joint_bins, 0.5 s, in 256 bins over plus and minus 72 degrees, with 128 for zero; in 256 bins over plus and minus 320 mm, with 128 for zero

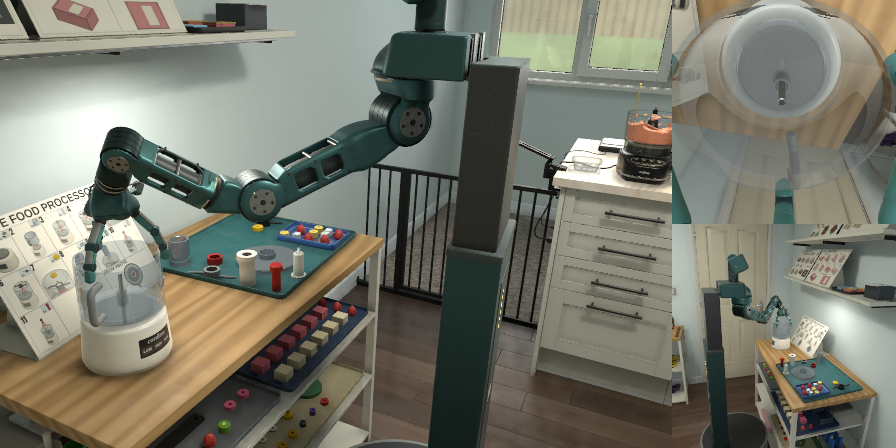R joints -45 60 62 -37 -102 -127, 531 368 218, -1 0 -100, -93 37 1, 148, tips 0 -91 148, 76 44 150, -78 45 149. Torso joints 645. Base. Camera -258 1192 699, 35 -87 -35, -93 -38 2

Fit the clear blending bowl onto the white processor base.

128 128 128 128 128 128 255 128 124 126 133 130 125 123 131 124 128 128 128 128
